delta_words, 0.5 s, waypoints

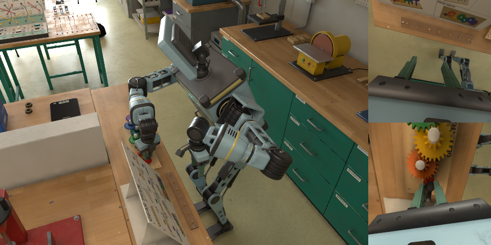R -188 1063 1102, -9 99 13, 78 -1 63, 22. L 44 935 892, 0 100 0, -36 0 93, 60. Base. Camera 1131, -1 62 79, 100 1 0

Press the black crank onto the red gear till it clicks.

R left 1 down 2 near 1 tipaway 0 close 11 L right 0 B500500500
